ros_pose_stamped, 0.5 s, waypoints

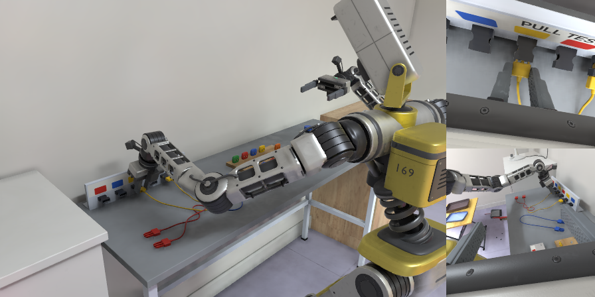R 414 -100 1119, -10 98 -18, 99 11 7, 110. L 556 524 844, 43 10 -90, 22 -98 0, 25. Base. Camera -502 851 1405, 79 -48 -37, -52 -85 0
right_pose: {position: {x: 0.4140, y: -0.0995, z: 1.1185}, orientation: {x: -0.496, y: -0.587, z: -0.445, w: 0.460}}
right_gripper: {position: 0.1100}
left_pose: {position: {x: 0.5558, y: 0.5236, z: 0.8435}, orientation: {x: -0.968, y: -0.108, z: -0.225, w: 0.026}}
left_gripper: {position: 0.0248}
base: {forward: 0.0000, left: 0.0000, turn_left: 0.000}

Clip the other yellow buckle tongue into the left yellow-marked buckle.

right_pose: {position: {x: 0.4153, y: -0.0991, z: 1.1179}, orientation: {x: -0.496, y: -0.587, z: -0.445, w: 0.460}}
left_pose: {position: {x: 0.5631, y: 0.5249, z: 0.8432}, orientation: {x: -0.966, y: -0.107, z: -0.235, w: 0.029}}
left_gripper: {position: 0.0118}
base: {forward: 0.0001, left: 0.0001, turn_left: -0.001}
